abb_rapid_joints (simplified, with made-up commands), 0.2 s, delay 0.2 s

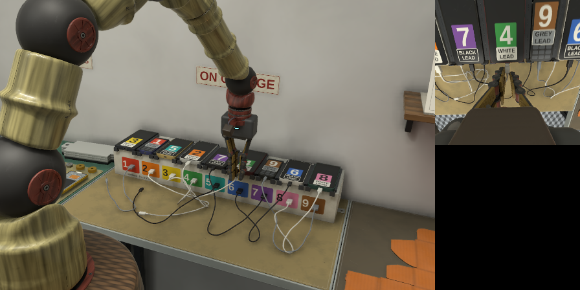R joints 22 25 32 78 1 42 -14, 625 -234 122, 4 -1 -100, -14 -99 0, 11. Torso joints 268. Base. Camera -448 -409 682, 89 20 -40, 23 -97 3
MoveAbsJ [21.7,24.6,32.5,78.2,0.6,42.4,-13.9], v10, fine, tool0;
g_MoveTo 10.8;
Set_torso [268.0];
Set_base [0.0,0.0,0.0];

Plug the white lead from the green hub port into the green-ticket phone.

MoveAbsJ [21.5,26.0,31.8,76.4,0.7,42.6,-13.7], v40, fine, tool0;
g_MoveTo 0.0;
